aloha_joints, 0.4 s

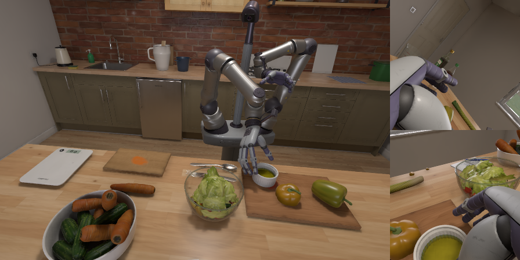R joints -24 32 97 96 -41 -36, 600 -79 977, 49 39 -78, 62 -79 0, 106, tips 16 -12 136, 28 115 137, 6 116 138, -18 116 134. L joints -84 -3 135 92 -89 12, 290 58 1202, 84 -51 -16, -53 -84 -10, 106, tips 17 12 136, 28 -115 137, 5 -116 138, -18 -116 134. Camera 1164 -382 1436, -87 7 -48, 6 100 3
[-1.462, -0.050, 2.350, 1.597, -1.555, 0.206, 1.00, 0.017, 0.012, 0.136, 0.028, -0.115, 0.137, 0.005, -0.116, 0.138, -0.018, -0.116, 0.134, -0.416, 0.554, 1.693, 1.679, -0.709, -0.633, 1.00, 0.016, -0.012, 0.136, 0.028, 0.115, 0.137, 0.006, 0.116, 0.138, -0.018, 0.116, 0.134]

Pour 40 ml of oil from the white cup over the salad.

[-1.461, -0.051, 2.350, 1.596, -1.554, 0.206, 1.00, 0.017, 0.012, 0.136, 0.028, -0.115, 0.137, 0.006, -0.116, 0.138, -0.018, -0.116, 0.134, -0.415, 0.641, 1.656, 1.618, -0.707, -0.555, 1.00, 0.016, -0.012, 0.136, 0.028, 0.115, 0.137, 0.006, 0.116, 0.138, -0.018, 0.116, 0.134]
